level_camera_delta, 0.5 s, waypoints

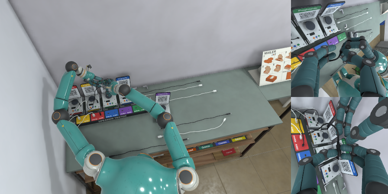R -280 1085 889, -62 55 56, 11 -65 76, 5, tips 0 -13 129, 12 10 130, -12 10 130. L -309 1051 889, 58 80 12, 81 -56 -20, 17, tips 0 18 145, 12 -17 146, -12 -16 146. Base. Camera 1388, -1 80 59, 100 1 0

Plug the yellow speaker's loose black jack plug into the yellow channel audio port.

R500500500500500500495t500505498i500495497m500495497 L510512481508506505501t500500500i500499500m500499500 B500500500
